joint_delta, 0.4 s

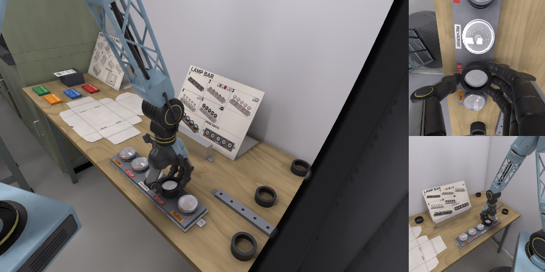R joints 38 22 6 138 -6 19 -1, 424 -227 919, 2 -1 -100, 90 -43 2, 64, tips 0 -45 175, 30 28 178, 0 42 177, -30 29 178. Torso joints 528. Camera -55 -470 1487, 79 22 -58, 30 -95 4

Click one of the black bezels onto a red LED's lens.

R490526490501493472507485t500524495i500487496m500489498r500488497
